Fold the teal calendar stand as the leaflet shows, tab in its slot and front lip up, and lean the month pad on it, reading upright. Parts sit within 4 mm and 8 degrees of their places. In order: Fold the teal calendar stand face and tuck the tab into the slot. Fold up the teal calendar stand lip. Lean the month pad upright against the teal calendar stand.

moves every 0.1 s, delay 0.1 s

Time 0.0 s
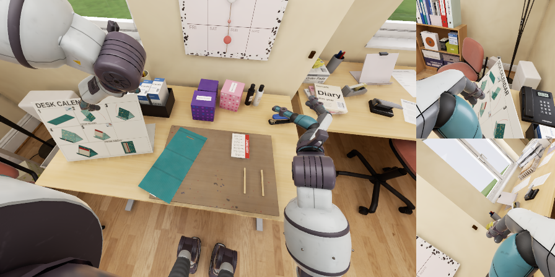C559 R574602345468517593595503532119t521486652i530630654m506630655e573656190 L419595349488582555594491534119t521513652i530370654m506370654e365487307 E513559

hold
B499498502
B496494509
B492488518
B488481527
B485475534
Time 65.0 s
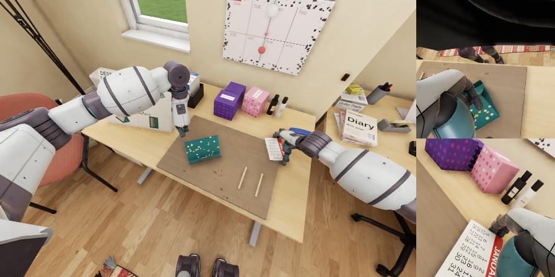C555 R596680359500600500501500600119t521477646i530636649m506639648e652599236 L465645373489593536474462589033t524479639i523405640m508446593e378589316 E508555

Rt500495498i500505498m500497504
Rt500498499m500491505
Rm500489505
Rt500503501i500498501m500499499
Rt500507503i500495502m500500498
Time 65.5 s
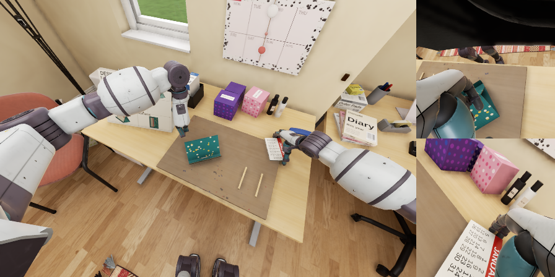C555 R596680359500600501501499600119t521472643i530641647m506634653e652599236 L465645373489593536474462589033t524479639i523405640m508446593e378589316 E508555

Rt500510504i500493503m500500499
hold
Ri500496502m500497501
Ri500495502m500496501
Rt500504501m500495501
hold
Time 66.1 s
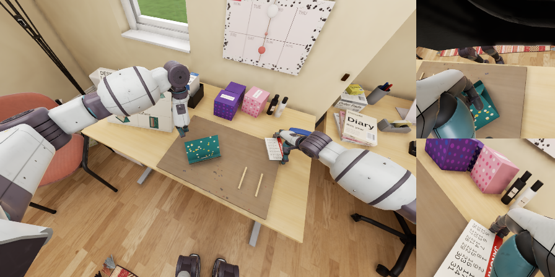C555 R596680359500600500501500600119t522479647i530637649m506636651e652599236 L465645373489593536474462589033t524479639i523405640m508446593e378589316 E508555

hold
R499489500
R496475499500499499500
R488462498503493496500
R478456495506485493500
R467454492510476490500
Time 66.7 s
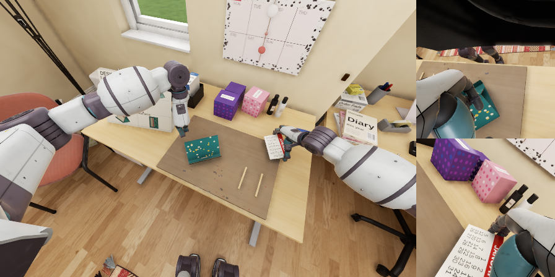C555 R592669358504600503494497600119t522480647i530637649m506634651e654596236 L465645373489593536474462589033t524479639i523405640m508446593e378589316 E508555

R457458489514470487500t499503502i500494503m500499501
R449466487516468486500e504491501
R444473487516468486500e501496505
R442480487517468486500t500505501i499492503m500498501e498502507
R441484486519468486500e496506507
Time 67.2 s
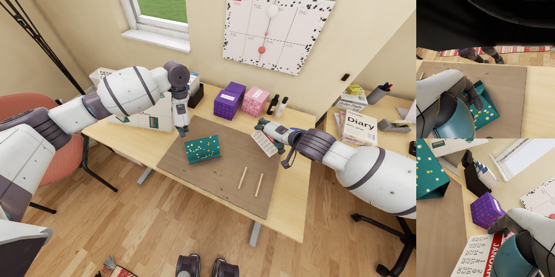C555 R564648353518590541435480573119t521481648i530637650m506632653e656590237 L465644373489593536474462589033t524479639i523405640m508446593e378589316 E508555

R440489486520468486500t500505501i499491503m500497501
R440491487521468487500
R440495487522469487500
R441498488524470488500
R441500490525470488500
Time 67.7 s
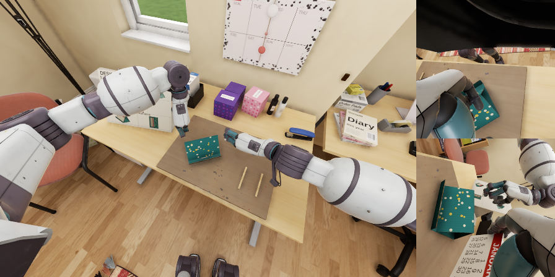C555 R532642347502561579403483516119t522481648i530637650m505631653e651597243 L465644373489593536474462589033t524479639i523405640m508446593e378589316 E508555

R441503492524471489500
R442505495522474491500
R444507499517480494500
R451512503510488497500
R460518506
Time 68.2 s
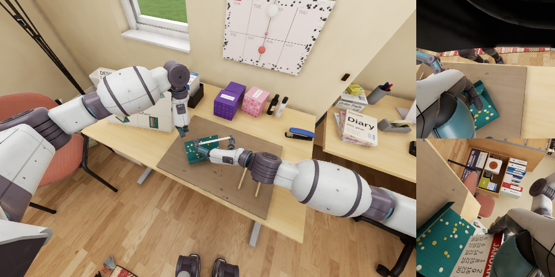C555 R501644346474532591404500473119t522481648i530637650m505631653e640606258 L465644373489593536474462589033t524479639i523405640m508446593e378589316 E508555

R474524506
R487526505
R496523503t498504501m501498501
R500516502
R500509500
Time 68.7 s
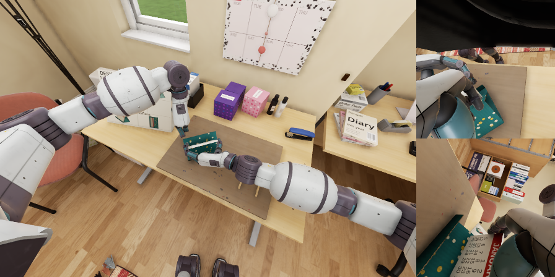C555 R493655348473532591404500472119t521481648i530637650m506631653e632615259 L465644373489593536474462589033t524479639i523405640m508446593e378589316 E508555

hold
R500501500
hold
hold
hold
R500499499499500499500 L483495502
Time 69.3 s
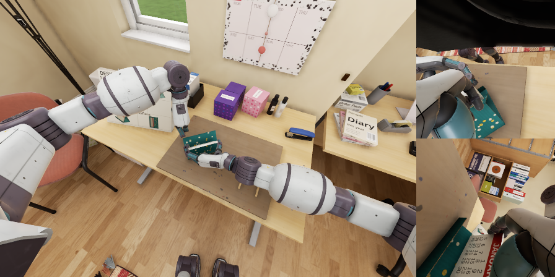C555 R493657348473532591404500472119t521481648i530636650m506631654e632616259 L465644373489593536474462589033t524479639i523405640m508446593e378589316 E508555

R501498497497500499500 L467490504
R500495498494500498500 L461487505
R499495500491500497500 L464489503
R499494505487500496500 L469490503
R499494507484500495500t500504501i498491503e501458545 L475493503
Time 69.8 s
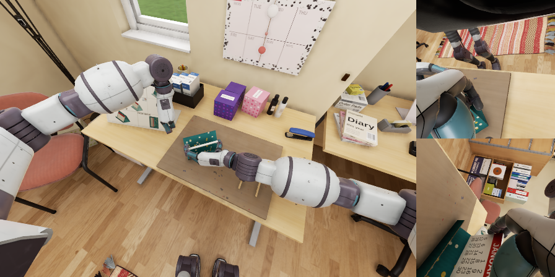C555 R494655348475545586404500472119t521481648i530636650m506631654e634605270 L448639374490593536474462589033t524479639i523405640m508446593e367583310 E508555

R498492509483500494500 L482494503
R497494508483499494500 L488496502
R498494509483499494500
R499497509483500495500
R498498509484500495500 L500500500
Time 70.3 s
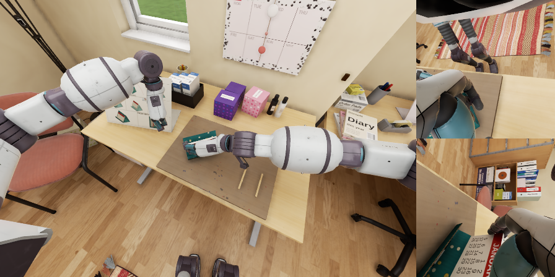C555 R493653352481570569404501472119t522481648i530636650m506631654e631580293 L442637375489593536474462589033t524479639i523405640m508446593e364581308 E508555

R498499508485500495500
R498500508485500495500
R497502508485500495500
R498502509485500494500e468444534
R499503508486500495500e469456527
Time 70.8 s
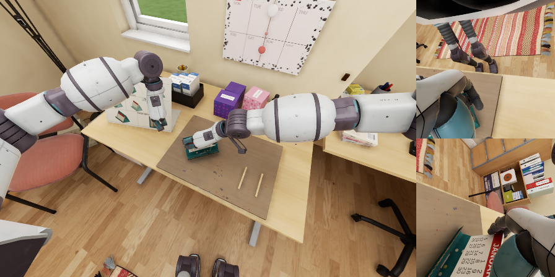C555 R492655355487585550404502471119t522481648i530636650m506631654e622559307 L442637375489593536474462589033t524479639i523405640m508446593e364581308 E508555

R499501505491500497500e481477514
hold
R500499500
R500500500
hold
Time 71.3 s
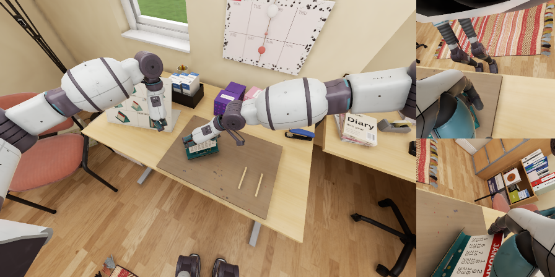C555 R492656356490591541404502471119t522480648i530636650m506631654e613548315 L442637375489593536474462589033t524479639i523405640m508446593e364581308 E508555

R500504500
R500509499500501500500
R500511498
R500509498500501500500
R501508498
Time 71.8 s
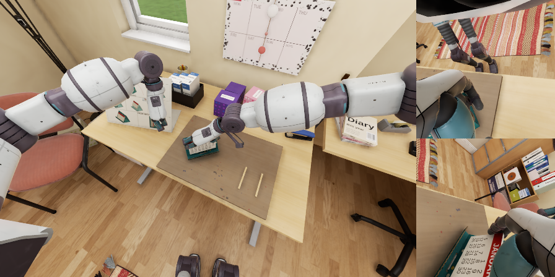C555 R492660356491591541404502472119t522480648i530636650m506631654e613552314 L442637375489593536474462589033t524479639i523405640m508446593e364581308 E508555

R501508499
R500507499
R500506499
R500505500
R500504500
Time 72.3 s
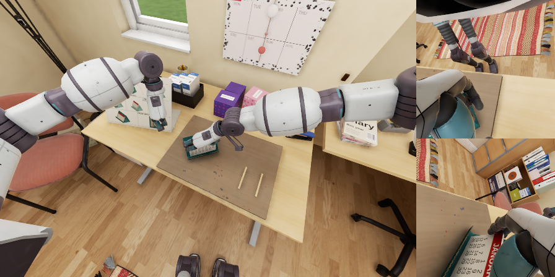C555 R492663355491591541404502473119t522481648i530636650m506631654e613554314 L442637375489593536474462589033t524479639i523405640m508446593e364581308 E508555

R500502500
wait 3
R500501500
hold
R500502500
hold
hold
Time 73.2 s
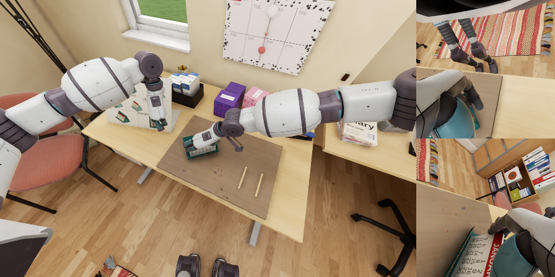C555 R492664355490591541404502473119t522480648i529636650m506631654e613555314 L442637375489593536474462589033t524479639i523405640m508446593e364581308 E508555

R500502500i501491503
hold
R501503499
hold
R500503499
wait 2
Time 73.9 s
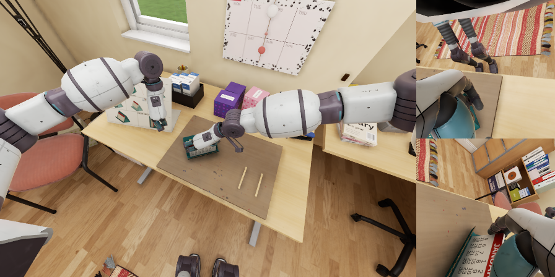C555 R492665355490591541404502473119t521480648i529636650m506631654e614556314 L442637375489593536474462589033t524479639i523405640m508446593e364581308 E508555

R500502500
R500501500t500503501i500493502m500498500
Rt500501500i500498501m500499500
Rt500499500i500501500m500501500 L500500500
Ri500501500
Rt500499499i500501499m500501499
Rt500499499m500501499
Rt497497498i500503498m500504498
Rt500494496i500506495m500509495
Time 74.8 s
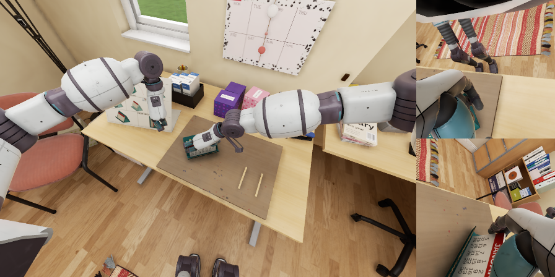C555 R492665355491591541404502473119t521478647i530638649m506632653e613556314 L442637375489593536474462589033t524479639i523405640m508446593e364581308 E508555

Rt504490495i500508494m500513492
Rt503493496m500511492
Rt500497498m500507495
hold
R500500499
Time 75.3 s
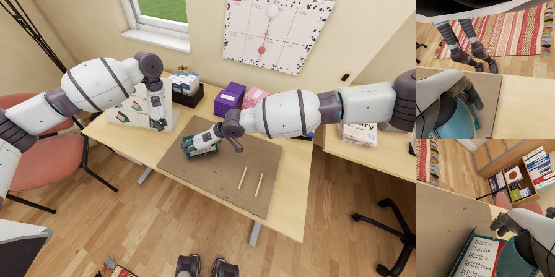C555 R492665355491591541404502473119t522469642i530647643m506647644e613556314 L442637375489593536474462589033t524479639i523405640m508446593e364581308 E508555

R501497497e502497499
R502492493e506495497
R503483486e512494493
R504476479e517493490
R507471476e520490487
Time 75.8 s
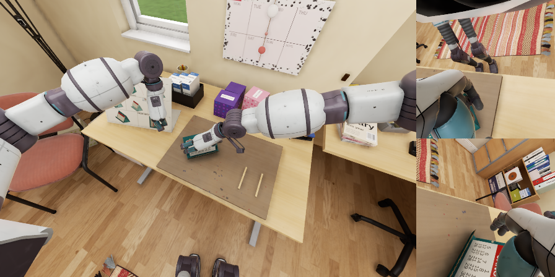C555 R493661351491591541404502473119t521469642i530647643m506647643e616554312 L442637375489593536474462589033t524479639i523405640m508446593e364581307 E508555

R511471476e520486486
R520474483e523480483
R530479490e525476480
R541483497e528470476
R548485503e528469473
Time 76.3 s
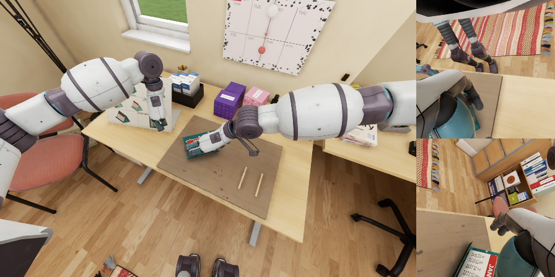C555 R502647341491591541404503473119t521469642i530647643m506647643e629546303 L442637375489593536474462589033t524479639i523405640m508446593e364581308 E508555

R545489506e525477474
R539493508e521488476
R536496508e520497476
R533496509
R521498505
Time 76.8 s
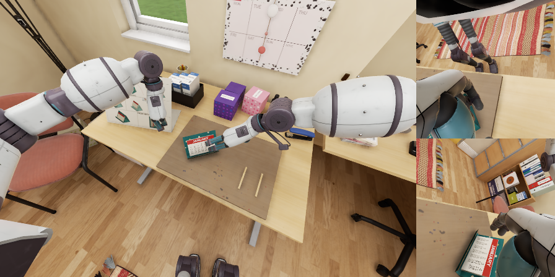C555 R524640344490590541404502472119t521469642i530647643m506647643e643536289 L442637375489593536474462589033t524479639i523405640m508446593e364581308 E508555

hold
hold
hold
hold
hold
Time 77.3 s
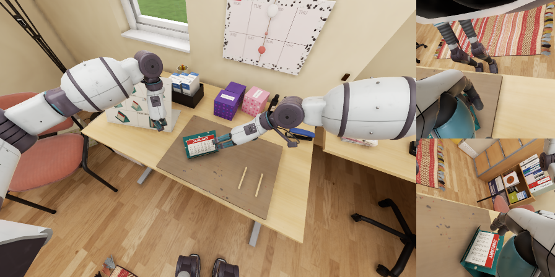C555 R529640345490591541404502473119t521469642i530647643m506647643e646537285 L442637375489593536474462589033t524479639i523405640m508446593e364581307 E508555

hold
hold
hold
hold
hold
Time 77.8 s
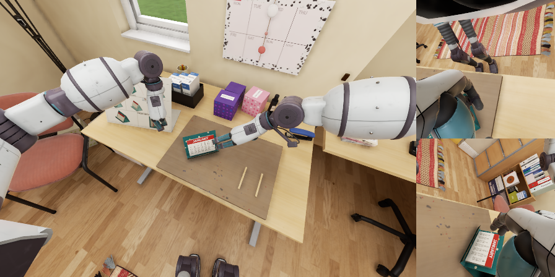C555 R529640345490591541404502473119t521469642i530647643m506647643e646537285 L442637375489593536474462589033t524479639i523405640m508446593e364581308 E508555

hold
hold
hold
hold
hold
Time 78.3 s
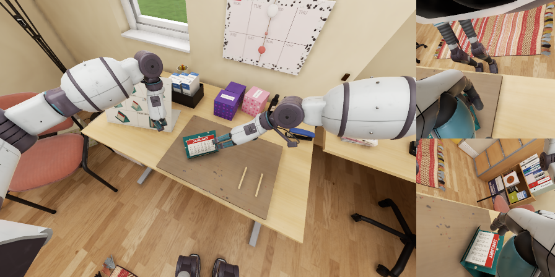C555 R529640345490591541404502473119t521469642i530647643m506647643e646537285 L442637375489593536474462589033t524479639i523405640m508446593e364581308 E508555

done
